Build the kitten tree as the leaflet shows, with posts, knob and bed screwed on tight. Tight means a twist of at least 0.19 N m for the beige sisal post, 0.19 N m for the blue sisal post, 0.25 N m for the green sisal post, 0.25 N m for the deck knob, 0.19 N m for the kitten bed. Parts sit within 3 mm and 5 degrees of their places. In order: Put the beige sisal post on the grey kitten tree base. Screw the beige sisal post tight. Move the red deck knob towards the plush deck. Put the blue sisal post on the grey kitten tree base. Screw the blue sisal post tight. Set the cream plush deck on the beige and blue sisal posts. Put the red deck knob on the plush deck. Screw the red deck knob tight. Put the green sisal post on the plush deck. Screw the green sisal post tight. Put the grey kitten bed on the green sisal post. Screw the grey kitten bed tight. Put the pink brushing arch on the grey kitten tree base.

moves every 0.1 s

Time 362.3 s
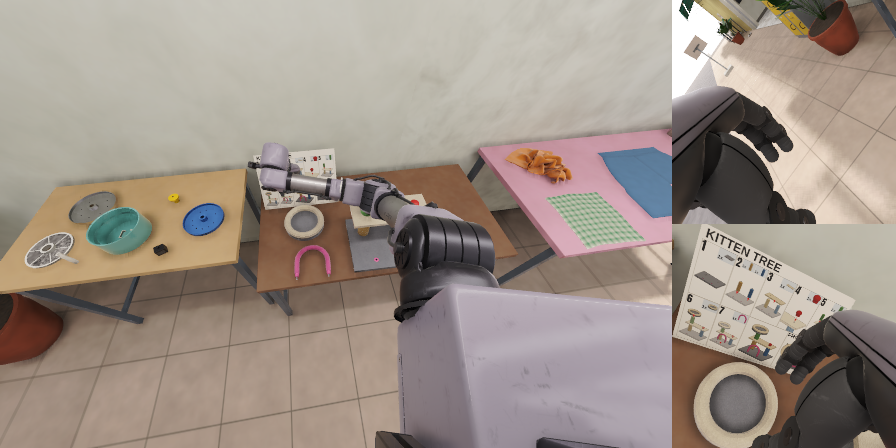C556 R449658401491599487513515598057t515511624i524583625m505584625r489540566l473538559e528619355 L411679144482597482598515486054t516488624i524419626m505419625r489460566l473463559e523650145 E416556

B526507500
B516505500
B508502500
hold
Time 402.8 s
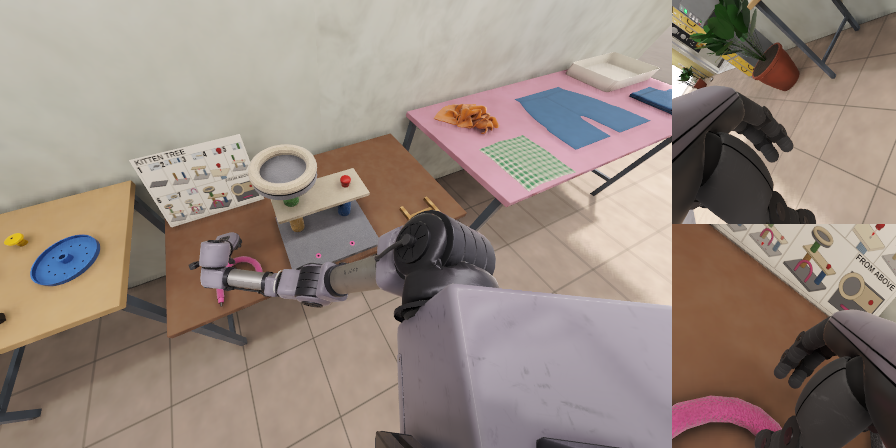C556 R399692347500600500464500593048t515515624i523578625m505579625r489540566l473538559e486639298 L412679144483597482598515486054t516488624i524419626m505419625r489460566l473463559e523650145 E416556

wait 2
R501500500
hold
R501501500
hold
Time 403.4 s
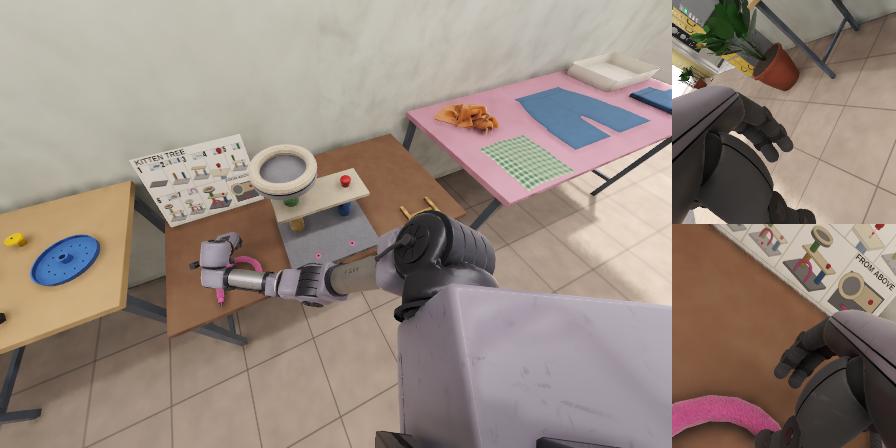C556 R399692347500600500464500593048t515515624i523578625m505579625r489540566l473538559e486639298 L412679144483597482598515486054t516488624i524419626m505419625r489460566l473463559e523649145 E416556

hold
R500509500
R500518500
R500522500
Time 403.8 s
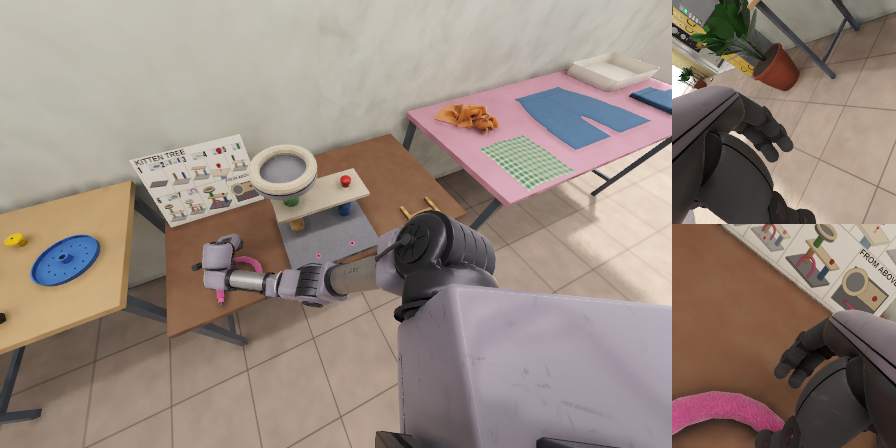C556 R399696347500600500464500593048t515515624i523578625m505579625r489540566l473538559e486639298 L412679144483597482598515486054t516488624i524419626m505419625r489460566l473463559e523649145 E416556

R500520500
R500517500
R500513500
R500507500500500500500
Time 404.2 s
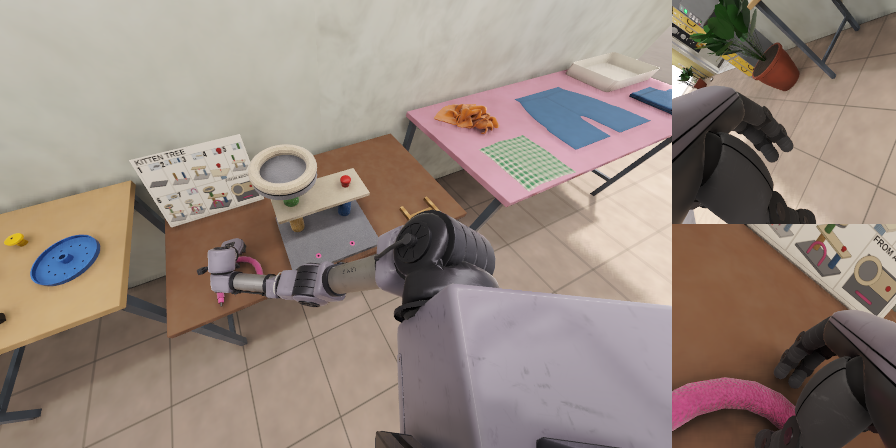C556 R399703347500600500464500593048t515515624i523578625m505579625r489540566l473538559e484637298 L412679144483597482598515486054t516488624i524419626m505419625r489460566l473463559e523649145 E416556

hold
hold
Rt500502500i500498500m500498500
Rt500505500i500495500m500495500
Rm500495500
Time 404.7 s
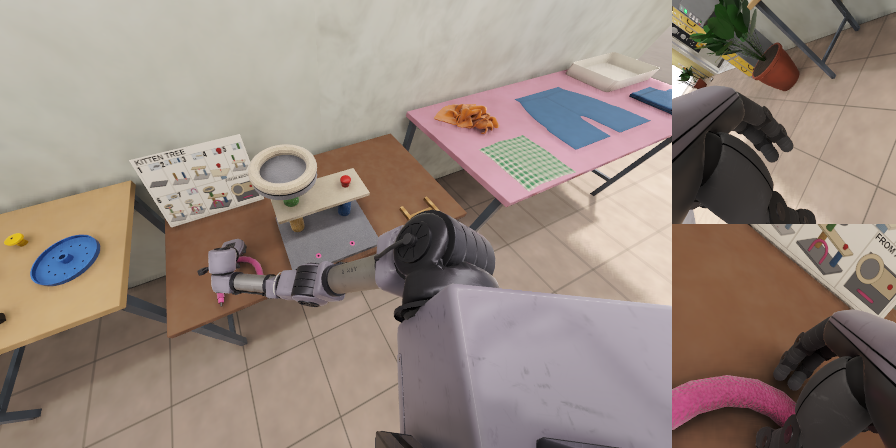C556 R399704347500600500464500593042t515518624i523575625m505575625r489540566l473538559e484637298 L412679144483597482598515486054t516488624i524419626m505419625r489460566l473463559e523649145 E416556

Rt500504500i500495500m500495500
Rt500503500i500495500m500495500
Rt500503500i500496500m500495500
Rt500503500i500495500m500495500
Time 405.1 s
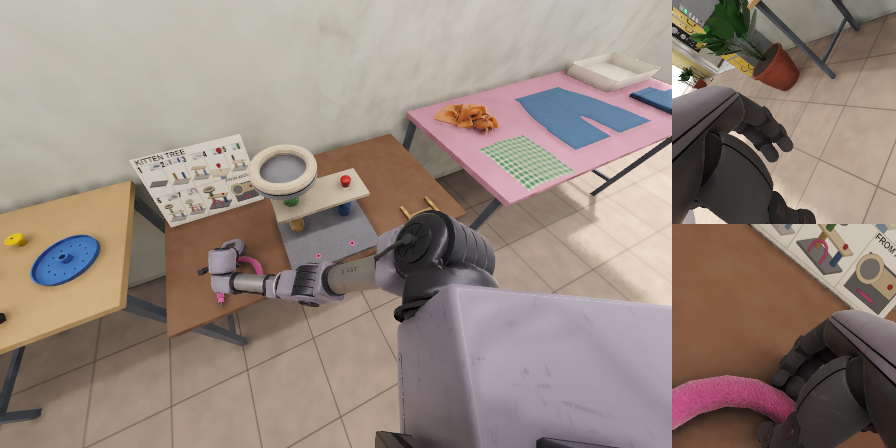C556 R399704347500600500464500593032t515522624i522569625m505569625r489540566l473538559e484637298 L412679144483597482598515486054t516488624i524419626m505419625r489460566l473463559e523649145 E416556

Rt500503500i500496500m500495500
Rt500503500i500495500m500495500
Rt500503500i500495500m500495500
Rt500503500i500495500m500495500
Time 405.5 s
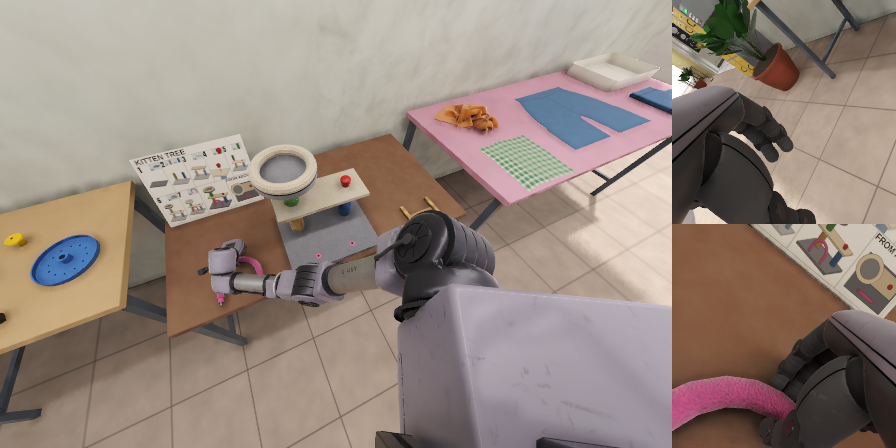C556 R399704347500600500464500593022t515526624i522563625m505563625r489540566l473538559e484637298 L412679144483597482598515486054t516488624i524419626m505419625r489460566l473463559e523650145 E416556

Rt500504500i500495500m500495500
Rt500499500i500499500m500494500
Rt501513497i500494498m500494497r500500499l500500499
Rt503528490i499487495m500488493r500500497l500500497
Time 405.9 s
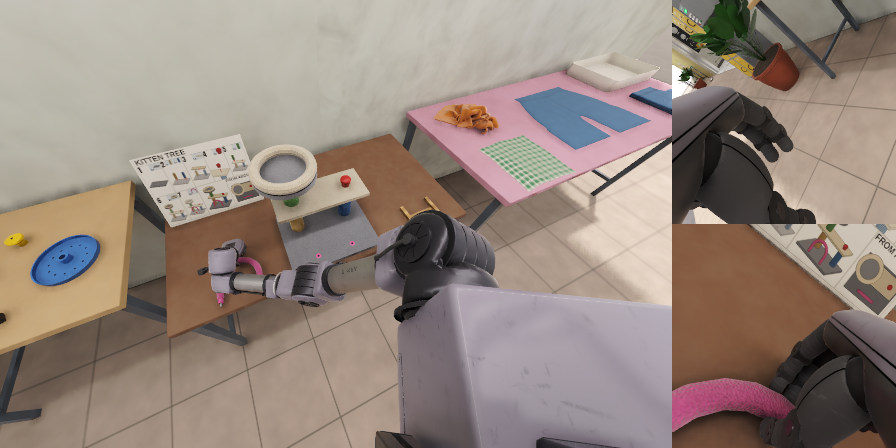C556 R399704347500600500464500593018t515526624i522561625m505560626r489540565l473538559e484637298 L412679144483597482598515486054t516488624i524419626m505419625r489460566l473463559e523649145 E416556

Rt505539483i499482492m500484490
Rt504537484r500500497l500500498
Rt504537484i498481492m500482491r500500497l500500498
R500499500l500500498
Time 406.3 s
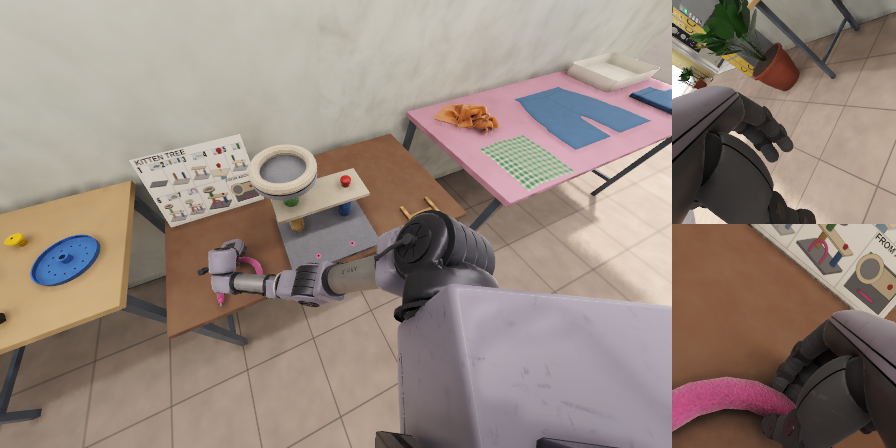C556 R399704347500600500464500593016t515528624i522560625m505560625r489540561l473538556e484637298 L412679144483597482598515486054t516488624i524419626m505419625r489460566l473463559e523650145 E416556

R500492500r500500497l500500498
R500483500
R500474500t505537483r500501497l500501498
R500469500
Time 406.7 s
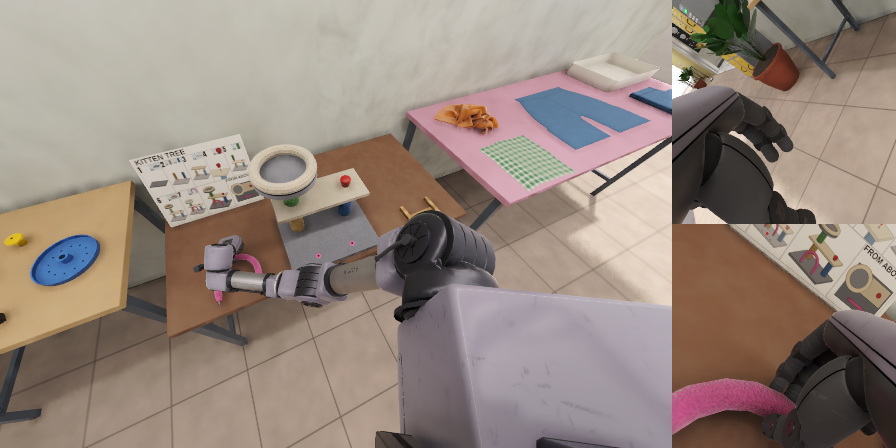C556 R399696347500600500464500593016t514528624i522560625m505560625r488541558l473538553e485639298 L412679144483597482598515486054t516488624i524419626m505419625r489460566l473463559e523649145 E416556

R500469500
R499473500r500501499l500501498
R499484500
hold
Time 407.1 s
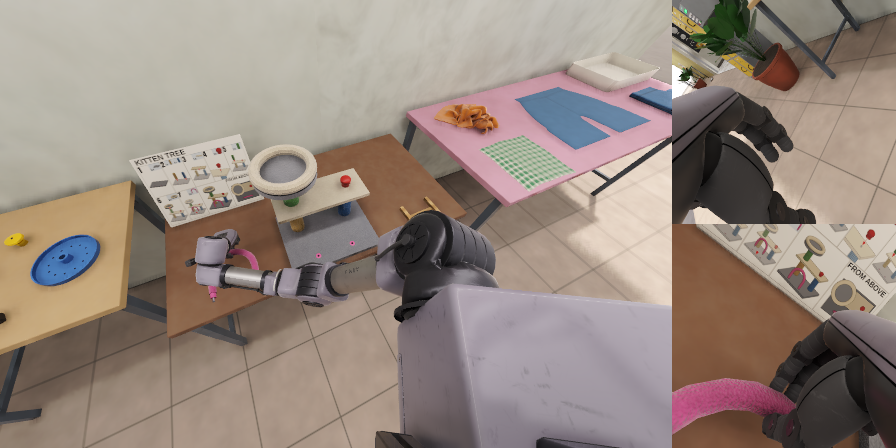C556 R399687347500600500464500593016t514528624i522560625m505560625r488542556l472539551e486639298 L412679144483597482598515486054t516488624i524419626m505419625r489460566l473463559e523649145 E416556

R500500500
hold
R503499500501500500500
R515498498507503500500
R531498495514506500500
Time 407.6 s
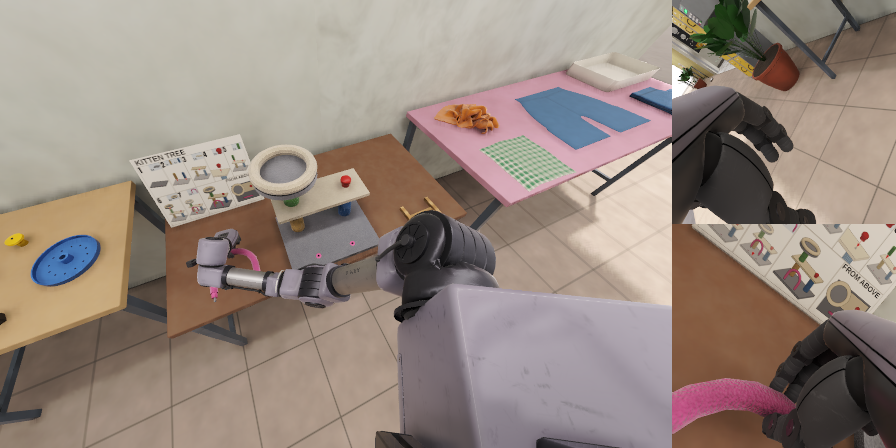C556 R402686347500600505466496594016t514528624i522560625m505560625r488542556l472539551e489641297 L412679144483597483598515486054t516488624i524419626m505419625r489460566l473463559e523650144 E416556

R545495493519509500500
R552490494522511501500
R552486496522511503500
R553483496522511504500
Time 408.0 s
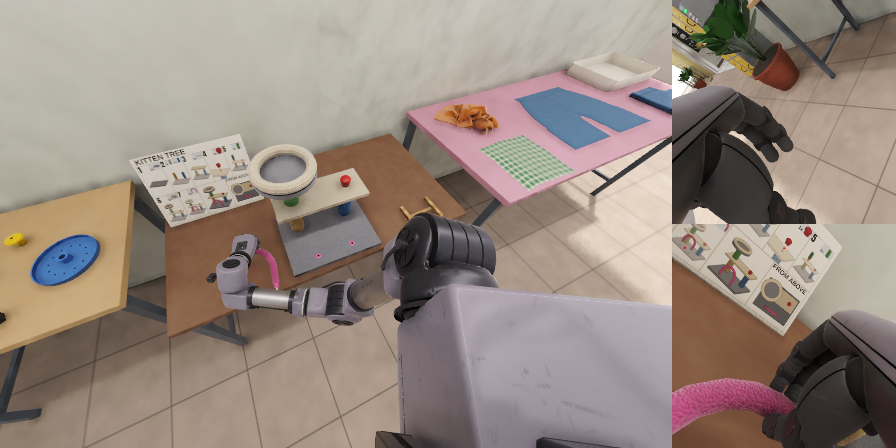C556 R422681345500594534480467592016t514528624i522560625m505560625r488542556l472539551e507650289 L412679144483597482598515486054t516488624i524419626m505419625r489460566l473463559e523649145 E416556

R552480496521510504500
R552478496520509504500t506537483r500501499l500501500
R552476496520509505500
R550476495521508506500
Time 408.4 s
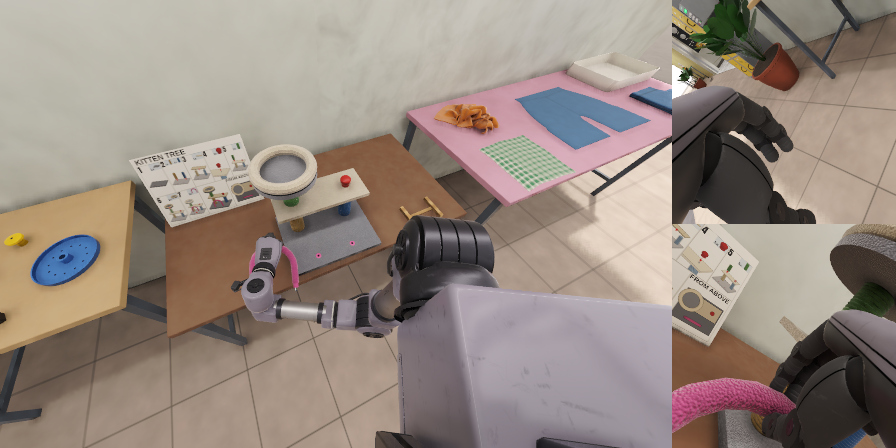C556 R444671345500580560495440580016t515528624i522560625m505560625r488543556l472540551e525654283 L412679144483597483598515486054t516488624i524419626m505419625r489460566l473463559e523649145 E416556

R549475494521507506500
R548474494521506505500
R547473494522505506500
R547472493523503506500
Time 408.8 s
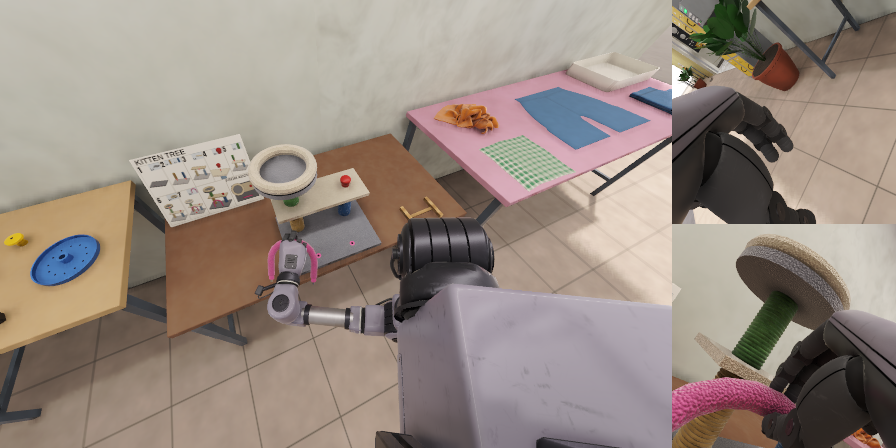C556 R465659343500558581508419558016t515528624i522560625m505560625r488543555l472540551e544654280 L412679144483597483598515486054t516488624i524419626m505419625r489460566l473463559e523649145 E416556

R548472491524500506500
R548474491526497506500
R548480495528490506500
R546489501528484504500
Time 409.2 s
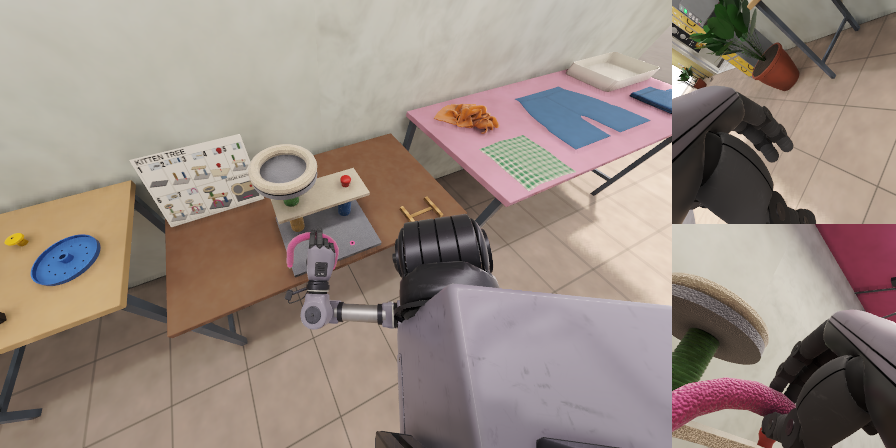C556 R485647340491524597514404526016t515528624i522560625m505560625r488543555l472540551e566649285 L412679144483597482598515486054t516488624i524419626m505419625r489460566l473463559e523649145 E416556

R539505517523480499500
R529519532516480494500
R519523539509485493500
R512522536504492493500
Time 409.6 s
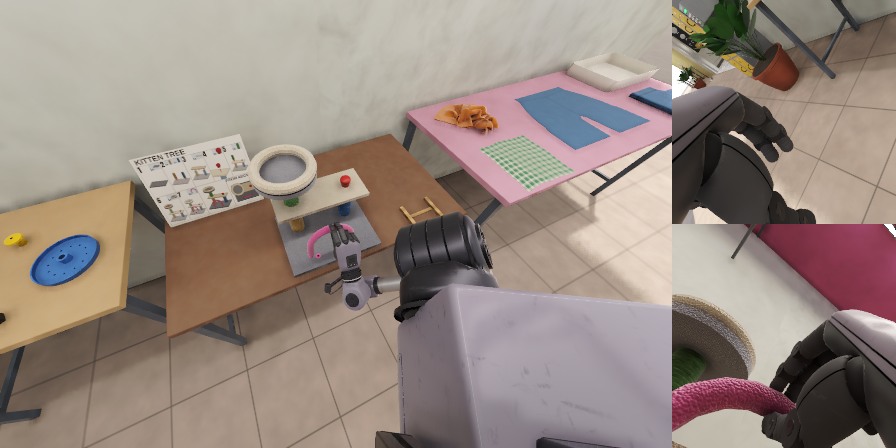C556 R497652351464502593505400503016t515528624i522560625m505560625r488543555l472540551e582636308 L412679144483597483598515486054t516488624i524419626m505419625r489460566l473463559e523649144 E416556

R506522522501497496500
R503522510500499498500
R501514502
hold
